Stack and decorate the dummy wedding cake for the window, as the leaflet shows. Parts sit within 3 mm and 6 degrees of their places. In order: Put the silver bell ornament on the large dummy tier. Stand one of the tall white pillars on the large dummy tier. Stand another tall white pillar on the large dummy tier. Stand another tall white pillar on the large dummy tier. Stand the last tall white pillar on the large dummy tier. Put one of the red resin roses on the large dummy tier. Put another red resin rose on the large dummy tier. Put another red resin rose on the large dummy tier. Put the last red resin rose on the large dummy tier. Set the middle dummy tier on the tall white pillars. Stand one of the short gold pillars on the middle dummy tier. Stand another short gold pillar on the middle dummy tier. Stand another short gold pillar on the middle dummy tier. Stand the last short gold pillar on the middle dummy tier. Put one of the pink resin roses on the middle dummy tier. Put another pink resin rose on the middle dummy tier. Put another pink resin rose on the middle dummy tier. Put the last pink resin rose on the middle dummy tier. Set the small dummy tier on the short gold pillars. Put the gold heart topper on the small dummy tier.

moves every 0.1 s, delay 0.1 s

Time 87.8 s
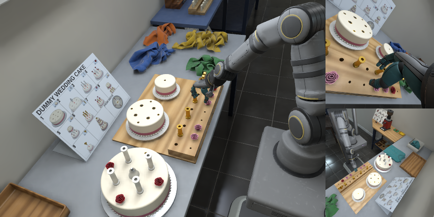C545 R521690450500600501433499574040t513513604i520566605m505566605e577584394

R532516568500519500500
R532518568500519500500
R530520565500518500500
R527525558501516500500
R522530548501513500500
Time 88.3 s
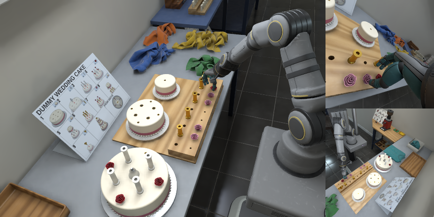C545 R535697476499600500454500589040t513513604i520566605m505566605e574592405

R515533533501509500500
R508532519t500502500i500498500m500498500
R503526508t500504500
R501518502t500502500
R500510500500501500500t500504500i500498500m500498500
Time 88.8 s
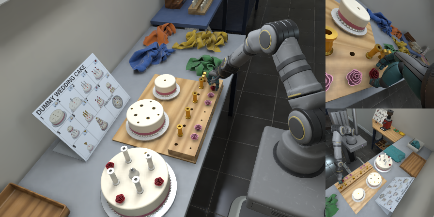C545 R540709486499600500463500593037t513515604i520564605m505564605e573604414

Rt500499500i500499500m500499500
R499501500t500499500
hold
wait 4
R499499499
hold
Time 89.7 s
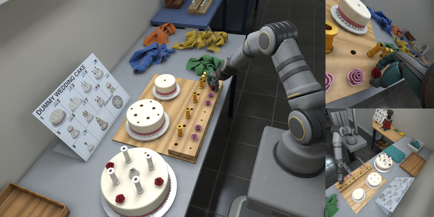C545 R540711487499600500464500593036t513515604i520563605m505563605e573606415

hold
hold
Rt500503500i500497500m500498500
Rt500505500i500495500m500495500
Rt500505500
Rt500505500i500495500m500495500
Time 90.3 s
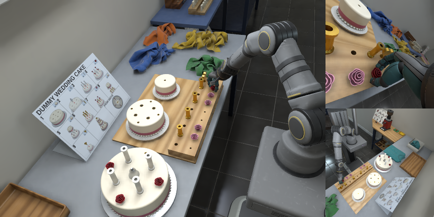C545 R540711486499600500464500593029t513518605i520560605m505560605e573605415

Rt500504500i500495500m500495500
Rt500499500i500495500m500501500
Rt500504499i500499499m500499499
Rt501510498i499498499m500497499
R500497500t501512497i499498499m500495498
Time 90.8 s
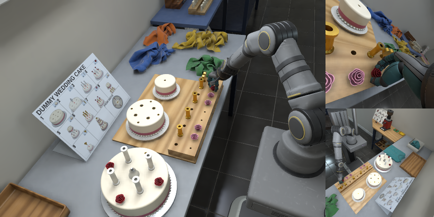C545 R540711486499600500464500593026t513519605i520556605m505558605e573605415

R500484500t501510498i499496499m500495499
R499469498i499495499
R492456489500497500500
R484450479500494500500
R474454465500490499500
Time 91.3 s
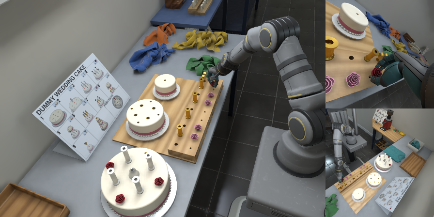C545 R539701485499600500462499593024t513521604i520557605m505558605e572600411

R466463455500487499500t501511498m500494498
R461473447500485499500t501512497i499494499
R458480444500484500500t501513497m500493498
R457483443500483500500
R456485443500483500500i499493498
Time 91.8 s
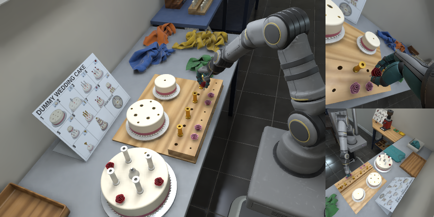C545 R523688465500600501444499583024t513521604i520557605m505558605e569587395

R456486443499483500500
R456487442499484500500
R455490442499484500500
R455494442500483500500
R455498441500483500500
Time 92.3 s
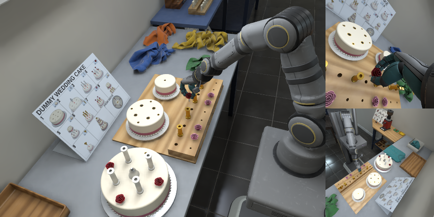C545 R506683444500600501428499570024t513521604i520556605m505558605e566583387

R455499441500483500500
R455501441499483500500
R456501442500483500500
R456501442500483500500
R455501442500483500500
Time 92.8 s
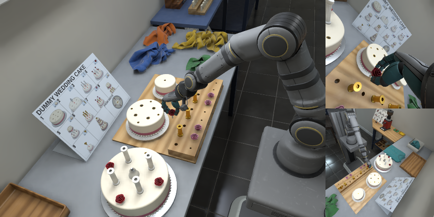C545 R487683422500600501414500551024t513521604i520556605m505558605e560583380

R455501441500483500500
R455502442499483500500
R458502445500484500500
R462504450499486500500
R469507459500489501500
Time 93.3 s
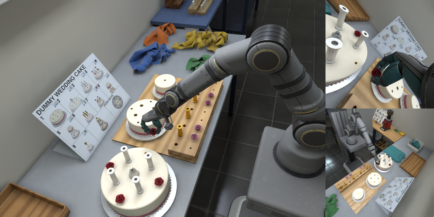C545 R467684397500600501404500528024t513521604i520556605m505558605e549587372

R477510470500491501500
R486512482
R494513492
R498511498
R500508500
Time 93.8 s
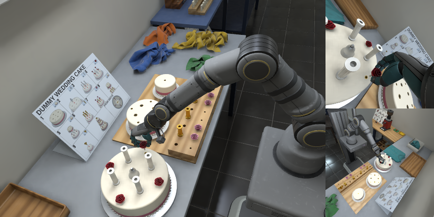C545 R461689390500600501402499521024t513521604i520556605m505558605e544590371

R500505500
hold
hold
hold
R500500501t500513496i500494498m500493497
hold
